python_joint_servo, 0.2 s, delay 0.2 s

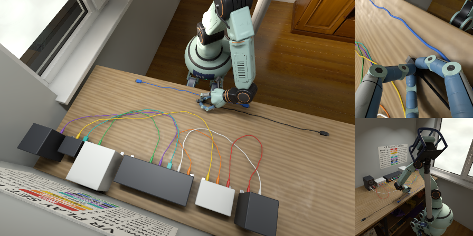R joints -36 19 121 135 -73 159, 315 54 798, -1 -74 -68, 1 68 -74, 7, tips 0 -5 141, 15 3 144, -15 3 144. Torso joints 97. Base. Camera 796 126 1649, -38 -18 -91, -31 95 -6
arm.servo_j([-0.621, 0.330, 2.106, 2.351, -1.269, 2.773])
arm.gripper.move(0.007)
arm.move_thumb(0.000, -0.005, 0.141)
arm.move_index(0.015, 0.003, 0.144)
arm.move_middle(-0.015, 0.003, 0.144)
torso.move(0.097)
base.move(0.000, 0.000, 0.000)

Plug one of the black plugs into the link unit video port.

arm.servo_j([-0.623, 0.314, 2.104, 2.356, -1.283, 2.761])
arm.gripper.move(0.014)
arm.move_thumb(0.000, 0.008, 0.132)
arm.move_index(-0.018, -0.009, 0.119)
arm.move_middle(0.018, -0.009, 0.119)
